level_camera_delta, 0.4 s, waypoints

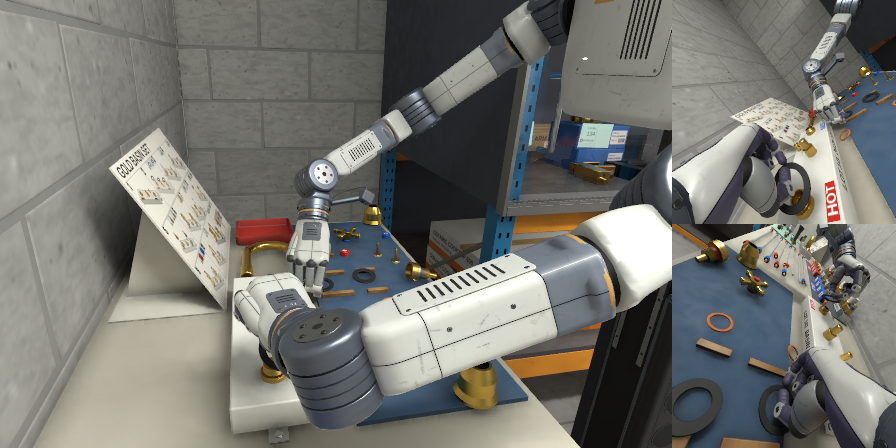R -26 412 727, 0 100 0, -5 0 -100, 0, tips 18 39 107, 18 58 108, 6 43 74, -10 40 66, -21 39 60. L -71 320 469, -27 80 53, 34 60 -73, 0, tips 17 -36 107, 19 -55 108, 6 -43 69, -10 -40 62, -21 -40 56. Base. Camera 416, 1 35 94, 100 -2 0

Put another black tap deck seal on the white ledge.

R502502501500500499500t500502498i500498499m500500498r500500499l500500499 L495502494504496501500t500498499i500502499m500500501r500500500l500500501 B500500500
